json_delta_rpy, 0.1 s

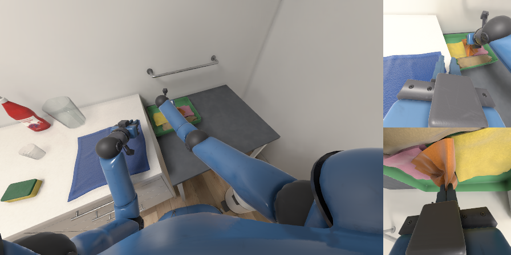R 791 13 854, 60 -16 -78, -2 98 -22, 6. L 557 197 999, 88 -13 -47, -14 -99 0, 16. Base. Head -10 52. Camera 104 -13 1488, 60 -11 -79, -17 -98 0

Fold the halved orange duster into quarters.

{"right": {"position": {"x": -1.0, "y": 1.1, "z": -6.5}, "rotation": {"roll": 0.2, "pitch": 0.4, "yaw": 0.6}}}
